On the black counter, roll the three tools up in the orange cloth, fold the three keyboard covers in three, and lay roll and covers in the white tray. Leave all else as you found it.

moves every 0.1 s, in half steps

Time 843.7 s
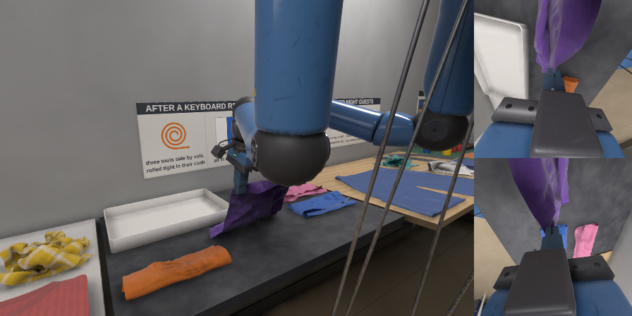C512 R541559446488597520445477580001e605517380 L500562421488597521549524416003e516516331

R479418527517506510500 L472426528517500510500
R480418526517506510497 L472426528517500510500
R480418526516504512500 L475424527517500510500
R483418525516504512500 L479422525517500510500
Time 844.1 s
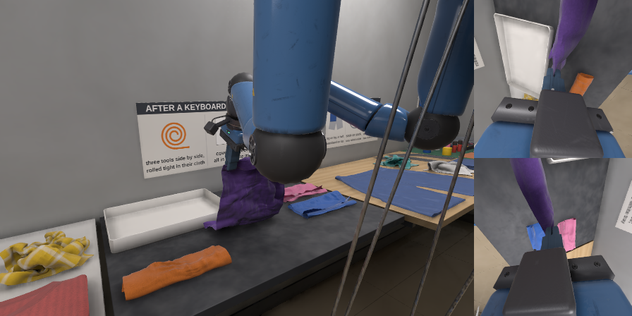C512 R536538453480592535452460578001e602516382 L494543428480592535546540421003e516516333

R483416525519502511504 L481420524519500511500
R484414523519502511500 L484418523519498511500
R485414521516502512500 L485416521519498511500
R485416521516502512500 L484418519519500511500
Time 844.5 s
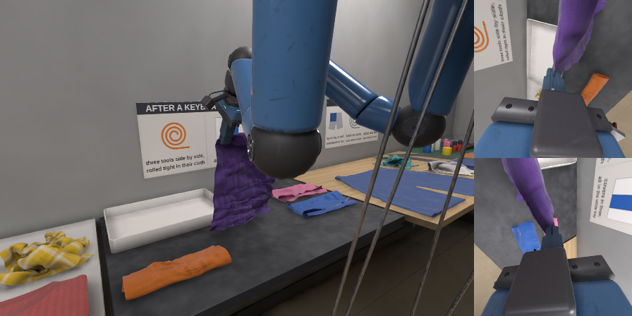C512 R533519458473584547457446572001e598515386 L490525433473584548543555428003e515515336

R486424520517502510500 L484428519516500512500
R488436516516502509500 L487438518513500510500
R493454512510502506500 L493456512510500506500
R496472507505500503500 L496472507507500504500
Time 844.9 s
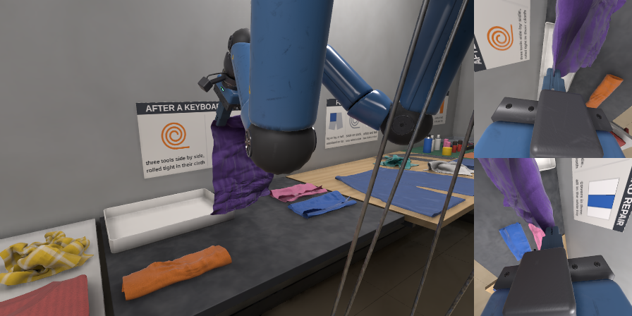C512 R531507461469578555461437567001e594514389 L488513436468577555539564433003e515515340

R498486503503500502500 L498486503
hold
hold
hold
